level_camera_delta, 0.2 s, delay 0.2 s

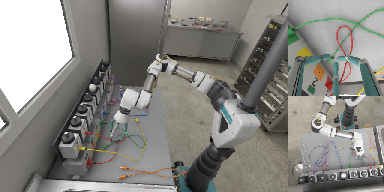R -112 731 504, -29 93 -23, 59 -2 -81, 19, tips 0 -27 199, 9 5 200, -9 5 199. Base. Camera 781, 6 61 79, 100 -9 0

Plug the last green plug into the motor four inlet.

R481537481500500501501t500500500i500500500m500500500 B500500500
